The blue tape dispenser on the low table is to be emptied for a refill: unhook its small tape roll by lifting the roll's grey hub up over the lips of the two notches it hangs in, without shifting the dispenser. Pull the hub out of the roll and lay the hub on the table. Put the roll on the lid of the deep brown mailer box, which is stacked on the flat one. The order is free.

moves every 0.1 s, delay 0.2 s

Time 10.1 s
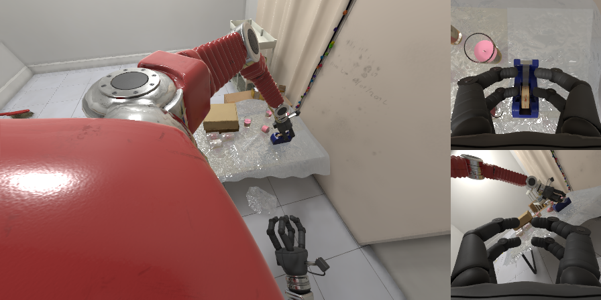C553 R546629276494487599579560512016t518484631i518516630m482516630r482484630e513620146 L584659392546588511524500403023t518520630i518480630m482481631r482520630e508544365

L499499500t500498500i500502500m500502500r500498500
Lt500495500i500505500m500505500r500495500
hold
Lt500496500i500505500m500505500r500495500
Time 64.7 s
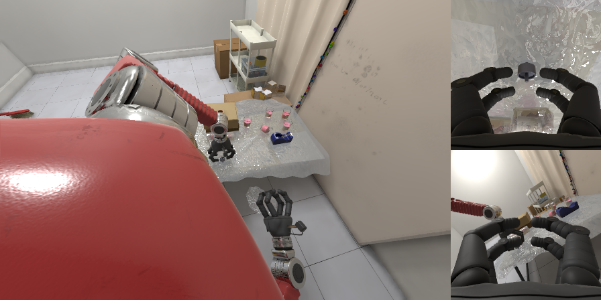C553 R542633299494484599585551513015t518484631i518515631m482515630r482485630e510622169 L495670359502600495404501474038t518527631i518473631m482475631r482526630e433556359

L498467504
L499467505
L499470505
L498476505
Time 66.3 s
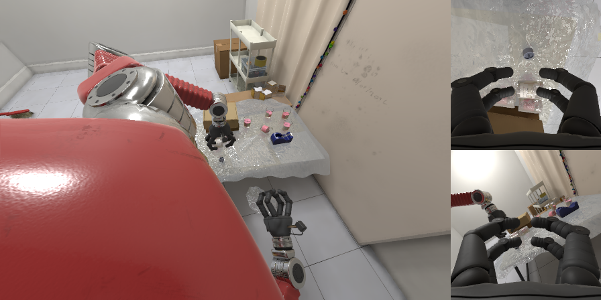C553 R542633299494484599585551513015t518484631i518515631m482515630r482485630e510622169 L493649362502600495404501474037t518527631i518474630m482474631r482526630e421550353

done
